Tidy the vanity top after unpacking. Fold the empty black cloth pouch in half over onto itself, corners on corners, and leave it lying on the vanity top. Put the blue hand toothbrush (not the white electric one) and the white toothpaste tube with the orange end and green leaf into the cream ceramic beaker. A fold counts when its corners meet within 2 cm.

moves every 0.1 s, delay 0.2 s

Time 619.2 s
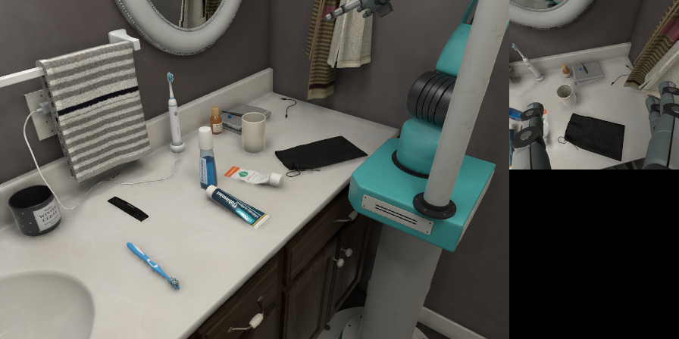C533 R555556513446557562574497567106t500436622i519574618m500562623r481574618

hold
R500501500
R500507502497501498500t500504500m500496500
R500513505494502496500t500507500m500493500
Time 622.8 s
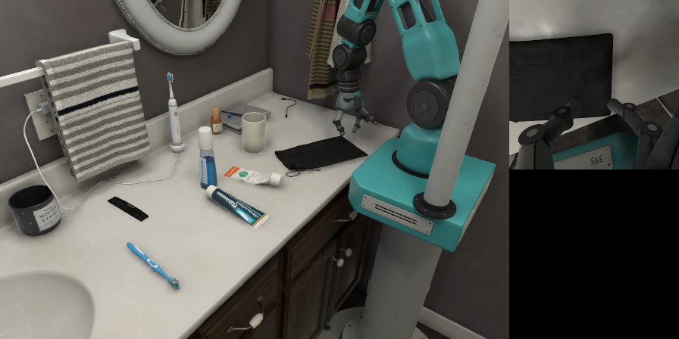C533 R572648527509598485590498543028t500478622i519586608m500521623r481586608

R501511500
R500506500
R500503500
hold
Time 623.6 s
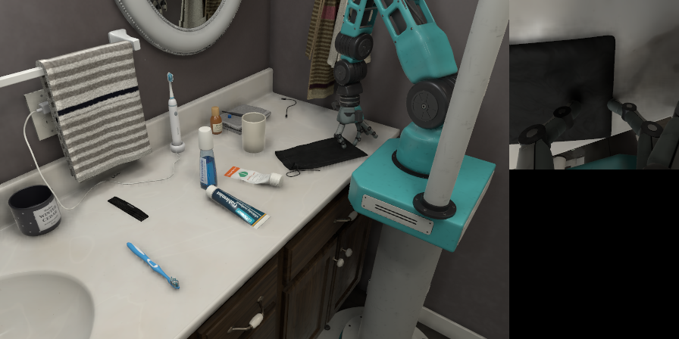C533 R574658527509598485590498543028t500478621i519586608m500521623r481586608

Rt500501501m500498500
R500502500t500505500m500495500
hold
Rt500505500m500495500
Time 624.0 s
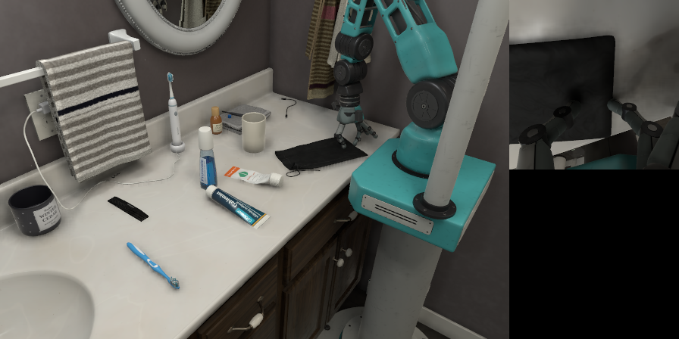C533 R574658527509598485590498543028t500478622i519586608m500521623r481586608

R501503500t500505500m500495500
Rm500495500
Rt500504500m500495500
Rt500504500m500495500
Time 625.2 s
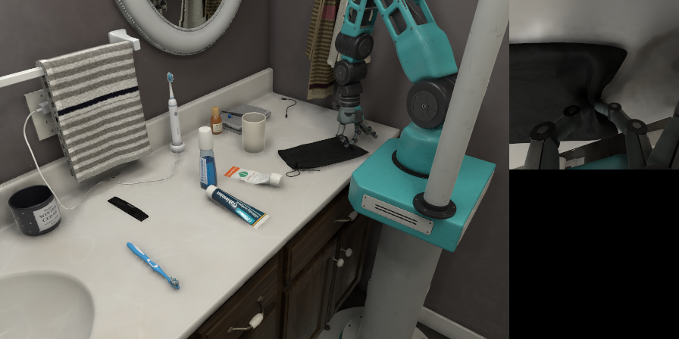C533 R574658527509598485590498543002t500489622i519586608m500506624r481586608

R501501500t500510496i500497503m500484492r500497503
R504499502t500518491i500495504m500474483r500495504
R509497504t500523487i500495504m500468476r500495504
R514497506t500517492i500495504m500475484r500495504
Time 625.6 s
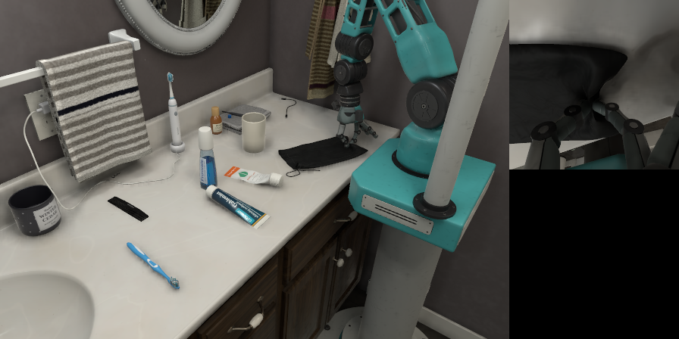C533 R574657527509598485590498543000t500489622i519586609m500504624r481586609

R519498509t500511495i500495504m500483491r500495504
R519499509i500495504r500495504
R515500507i500494504r500494504
R508500504i500494504r500494504
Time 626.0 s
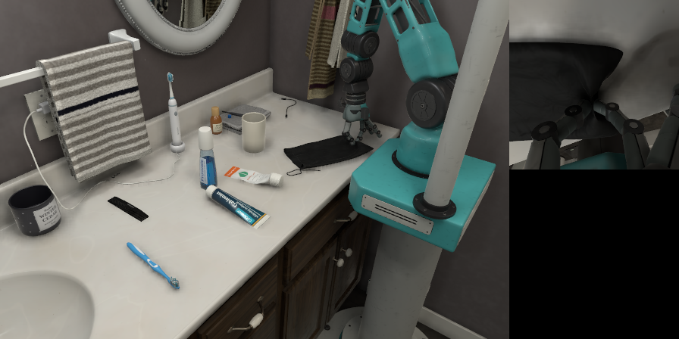C533 R580657530509598485590498543000t500490622i519580613m500504624r481580613

R503500502i500495503r500495503
Ri500495503r500495503
hold
Ri500496502r500496502
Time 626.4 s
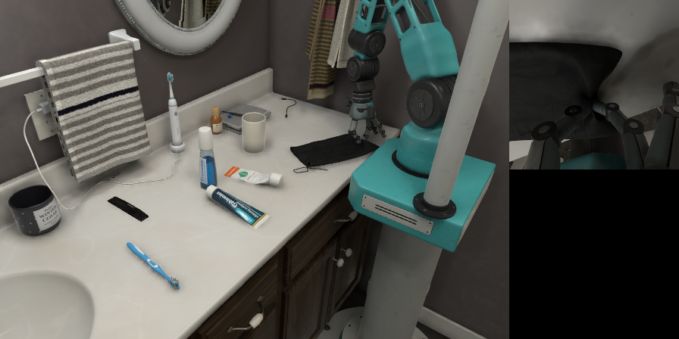C533 R584656532509598485590498543000t500490622i519574618m500504624r481574618

R500499500500500499500
R499496499501501498500
R497489498502501497500i500498501r500498501
R494480497502500495500i500498501r500498501
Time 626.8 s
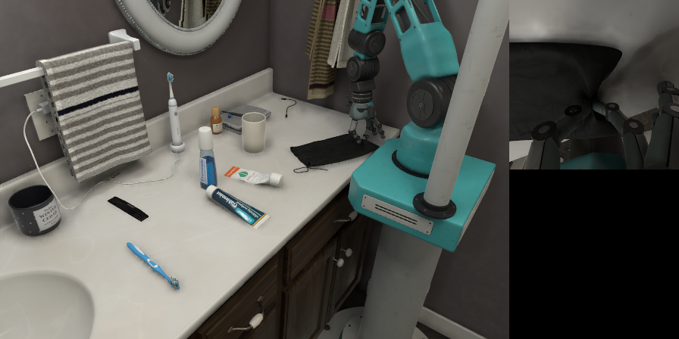C533 R584656532510598485590497543000t500490622i519569620m500504624r481569620

R489474495503500493500i500498501r500498501
R483470493504500491500
R477470490504500490500
R472473488504500490500i500499500r500499500
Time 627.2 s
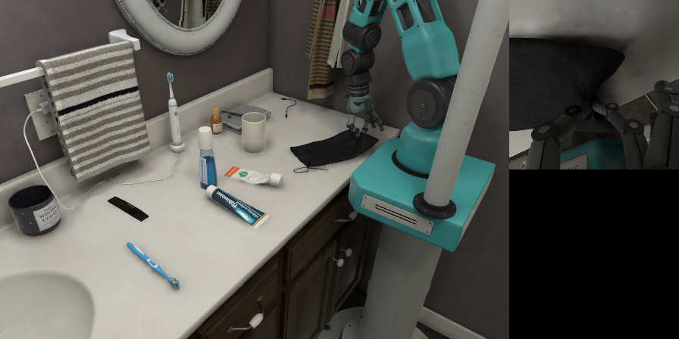C533 R581648531517598489590489542000t500490622i519568621m500504624r481568621

R468478487504500490500
R465484485504500491500i500499500r500499500
R463491484504500490500i500499500r500499500
R462498484504500489500
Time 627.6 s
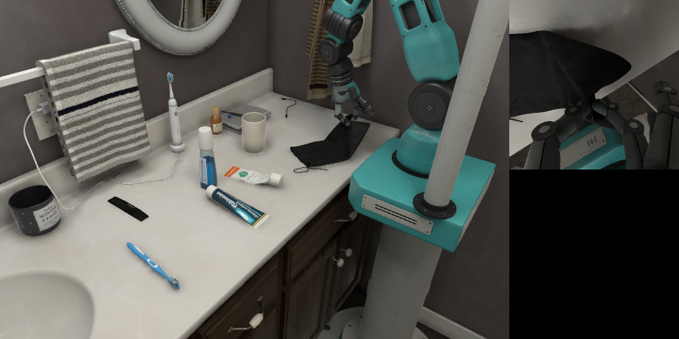C533 R570637526531595495587473541000t500490622i519566622m500504624r481566622

R463506485505500489500
R464513485505500489500
R469520487505500489500
R473527489505500488500
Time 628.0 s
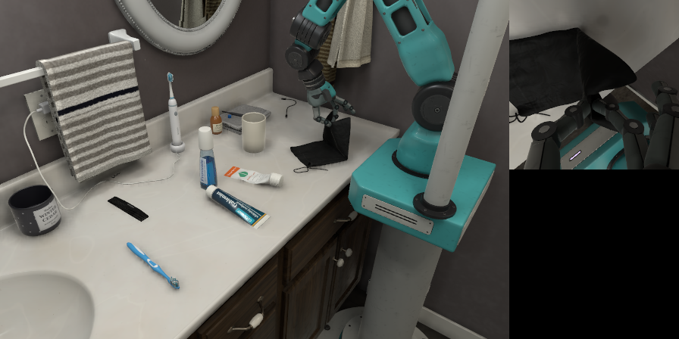C533 R554635519546589502581457538000t500490622i519565622m500504624r481565622

R480529492505500489500
R486528495504500491500
R492522497503500494500
R496515498502500496500
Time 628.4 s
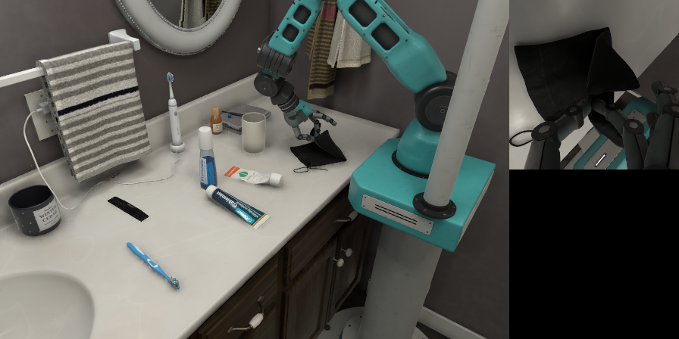C533 R542646514561579509572440534000t500490622i519565622m500504624r481565622

R499508499501500498500
hold
hold
hold
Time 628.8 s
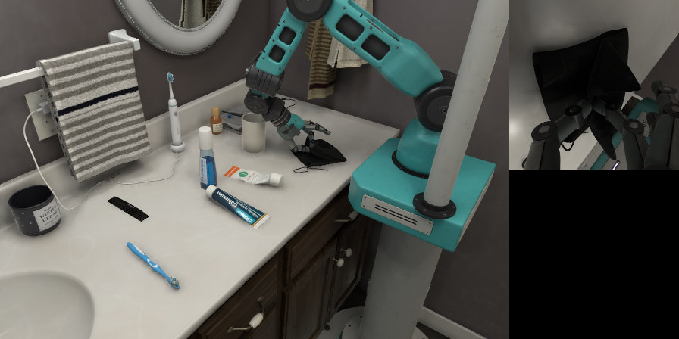C533 R540653513566574512568434532000t500490622i519565622m500504624r481565622

hold
R498500500
R496500500
R497500500
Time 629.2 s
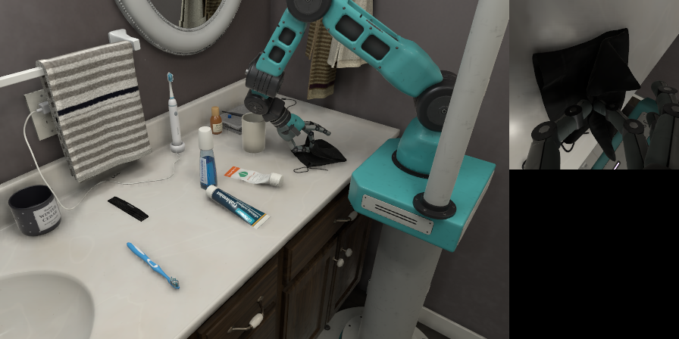C533 R540653513566574512568434532000t500490622i519565622m500504624r481565622

hold
hold
hold
R500500501499500503500t500509496i500502499m500486492r500502499
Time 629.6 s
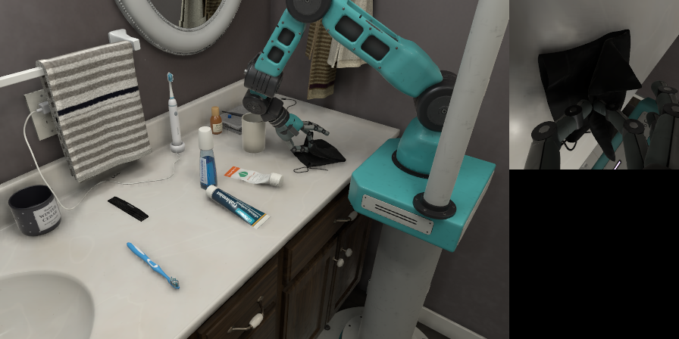C533 R539653513566574512568434532000t500490622i519565622m500504624r481565622

R500501501497500506500t500500498i500510495m500498496r500510495
R500501500495499511500t500491500i500513493m500512499r500513493
R501501500494499517500t500487501i500516490m500517500r500516490
R502501501493499522500t500486501i500513491m500518501r500513491
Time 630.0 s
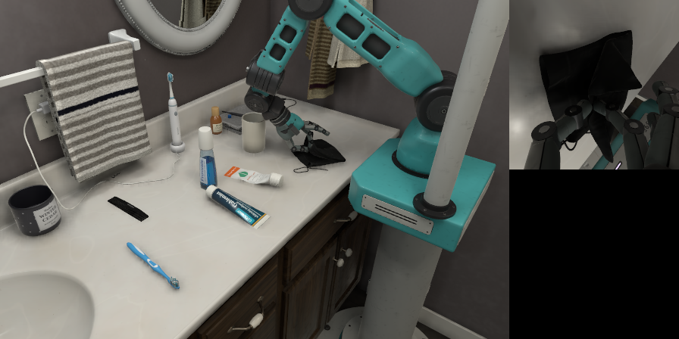C533 R539653514563577510571438533000t500490621i519567621m500505624r481567621

R502501501492499524500t500491500i500510493m500511500r500510493
R501502500492499526500t500496500
R499503499493499526500m500501500
R492502496496499521500
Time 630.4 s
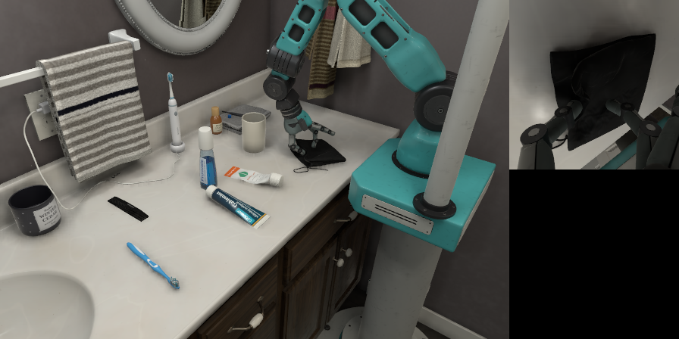C533 R539654514537593502585465540028t500478622i519584610m500521623r481584610

R484501492499500515500
R476501488502500508500
R473499486504500504500
R479492485503500502500
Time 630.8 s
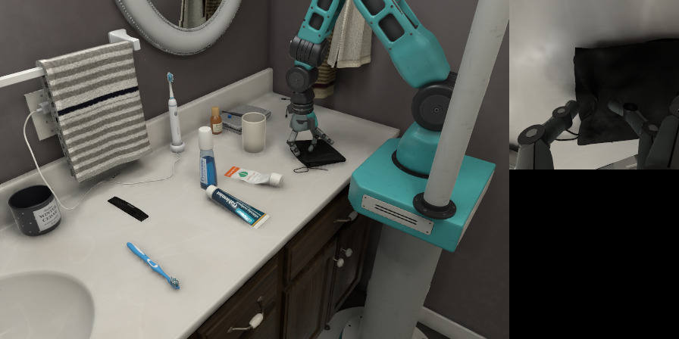C533 R535655511506600496591496542030t500477622i519585610m500522623r481585610

R491486483
R509486481499500499500
R523492478497500498500
R522504480497500499500
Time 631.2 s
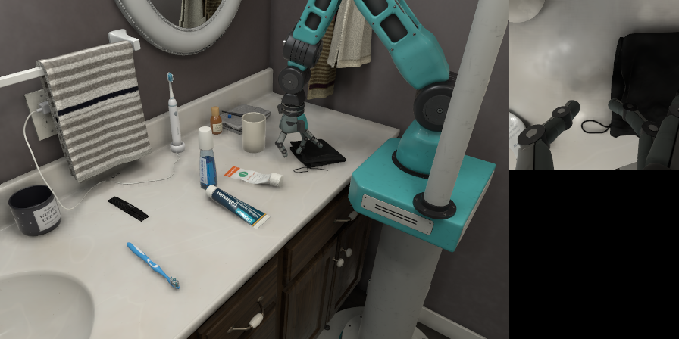C533 R527652505503600500591498542030t500477622i519585610m500522623r481585610

R514514482
R508517485
R505514489
R502502494
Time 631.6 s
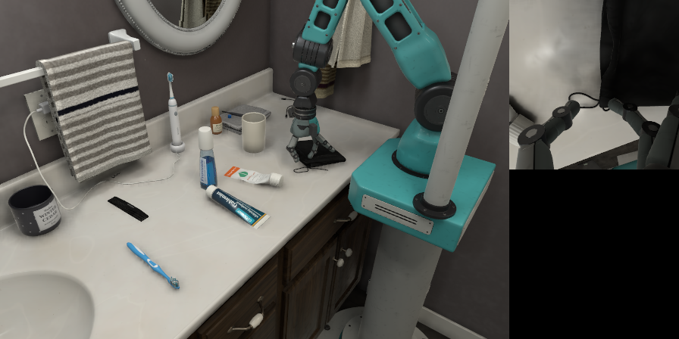C533 R535653496504600497591498542030t500477622i519585610m500522623r481585610

R500490500
R494483514503500501500
R486484528506500503500
R480488539508500504500
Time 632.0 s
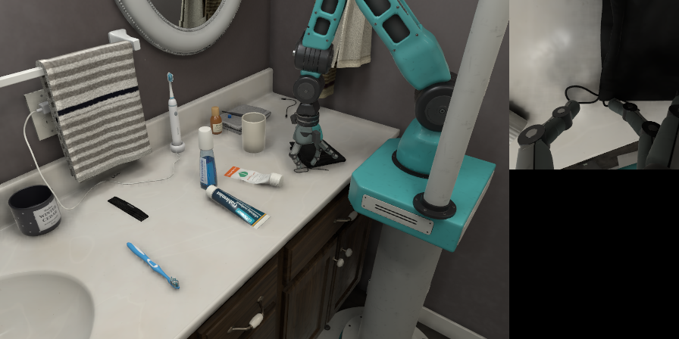C533 R536654494504600497591498542030t500477622i519585610m500522623r481585610

R478494545509500504500
R481504540506500503500
R485512531504500501500
R490517522
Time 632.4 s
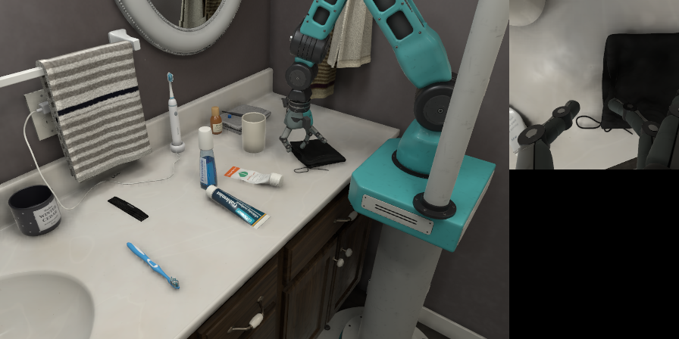C533 R528649509499600507591498542030t500477622i519585610m500522623r481585610

R493517514
R496510509500500501500
R498500504
R499483500
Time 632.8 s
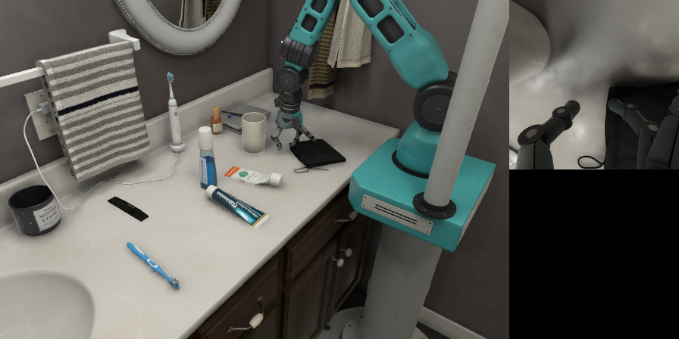C533 R523655520498599510591497542030t500477622i519585610m500522623r481585610

R499468496501500500500
R499464491502500501500
R500471487503500501500
R501484491
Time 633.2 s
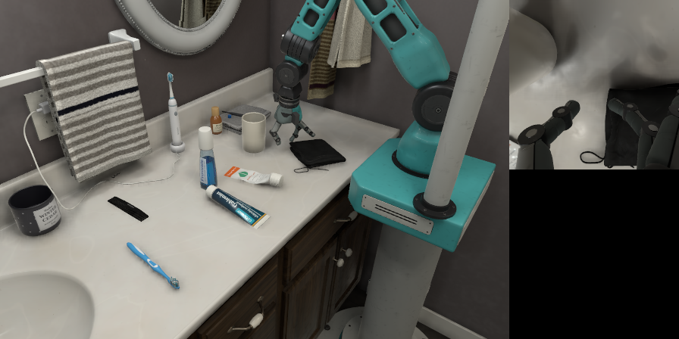C533 R523649520497599511591498542030t500477622i519585610m500522623r481585610

hold
R500500500
hold
hold
